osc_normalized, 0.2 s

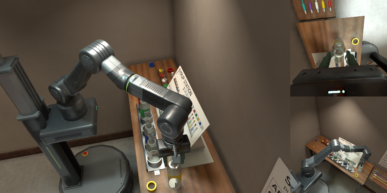R 520 -512 169, 0 0 -100, -100 2 0, 50. Base. Camera 425 -963 892, 4 76 -65, 98 -15 -11

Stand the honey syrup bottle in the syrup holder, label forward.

[-0.004, -0.002, -0.008, 0.000, 0.000, 0.000, 0.10, 0.000, 0.000, 0.000]
